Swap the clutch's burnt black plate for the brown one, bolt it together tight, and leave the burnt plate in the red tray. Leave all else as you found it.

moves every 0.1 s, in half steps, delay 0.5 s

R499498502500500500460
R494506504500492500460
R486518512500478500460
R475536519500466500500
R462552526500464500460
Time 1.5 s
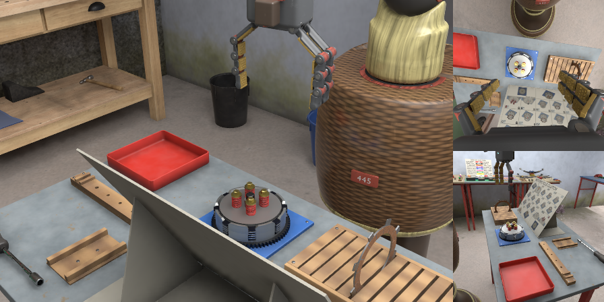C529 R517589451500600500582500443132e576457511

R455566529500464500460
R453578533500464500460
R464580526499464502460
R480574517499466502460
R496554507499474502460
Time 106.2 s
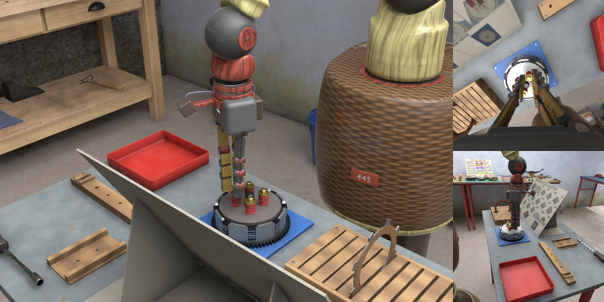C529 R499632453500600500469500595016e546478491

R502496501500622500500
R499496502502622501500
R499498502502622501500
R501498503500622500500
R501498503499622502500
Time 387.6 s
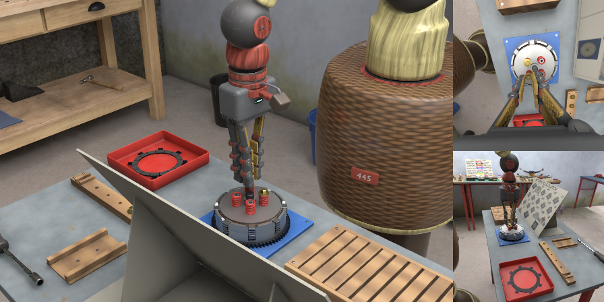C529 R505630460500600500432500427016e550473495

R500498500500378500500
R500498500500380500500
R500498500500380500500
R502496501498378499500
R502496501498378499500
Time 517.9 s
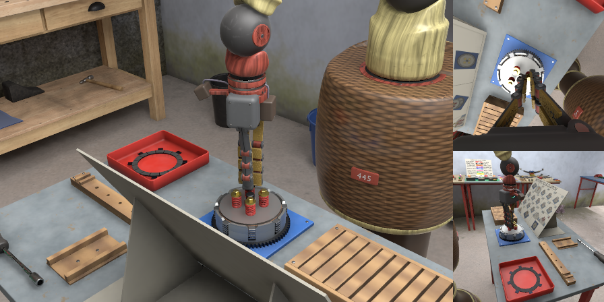C529 R505633459500600499529501596006e549475494

R500522500499590497500
R500522500501572498500
R501522498500540500500
hold
hold
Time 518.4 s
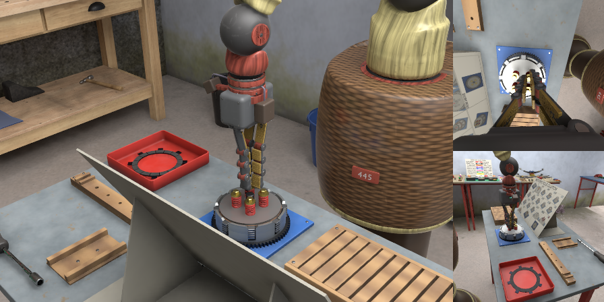C529 R505633459500600498569502573006e548475494

R500510500502502501510
R500500500504502501500
R500498500
R501496503
R501488503
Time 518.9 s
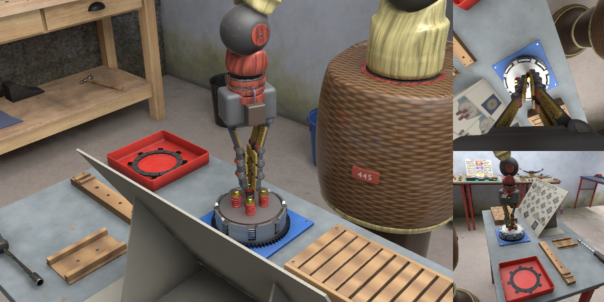C529 R505633459500600498594501533006e548475494

R502480501500496500500
R509478492500468500500
R518482485498438499500
R528488478498422499500
R533494471500418500500
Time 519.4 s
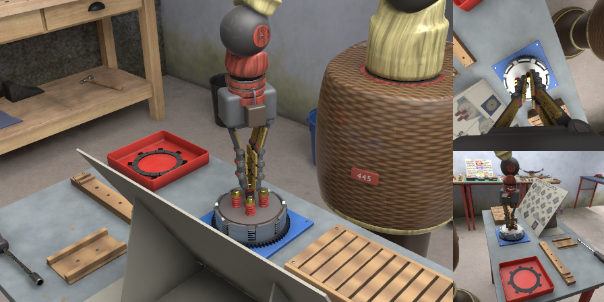C529 R505633459500600500594500533006e548475494

R526500477500418500500
R516502489500424500500
R507508498498452499500
R502512501498480499500
R501510503
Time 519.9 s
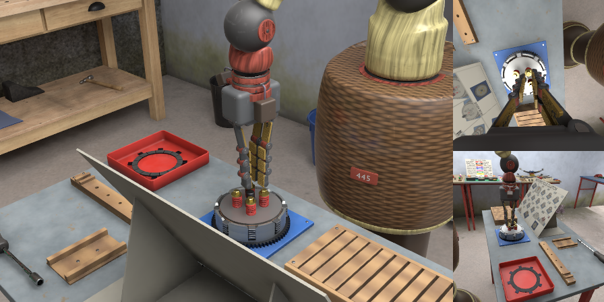C529 R507631456500600500576500565017e551473493

hold
hold
R499500502
R499500502500502500483
hold
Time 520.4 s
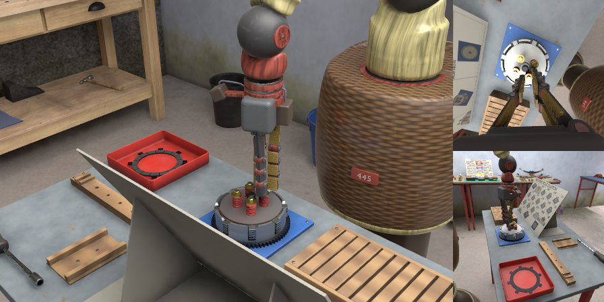C529 R511633453500600500534500594017e552474491

hold
hold
hold
hold
hold
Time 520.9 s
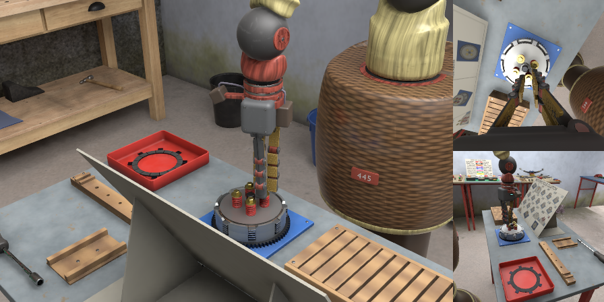C529 R511633453500600500534500594017e552475491

hold
hold
hold
hold
R499498502500530500500
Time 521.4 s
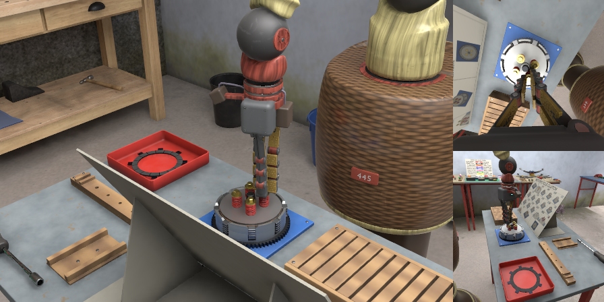C529 R511633453500600500535500594008e552475491

R499498502500572500500
R497506501499598502500
R497518503499604504500
R497522503499606504500
R497522503499606504500
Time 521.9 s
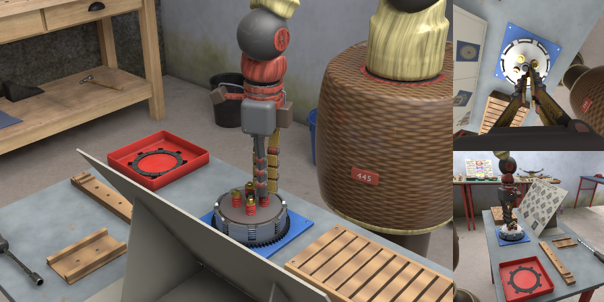C529 R511633453500600500535500594006e552475491

R497522503499606502500
R497522503497608501500
R496522505497608501500
R496522505497606501500
R497522503497578501500
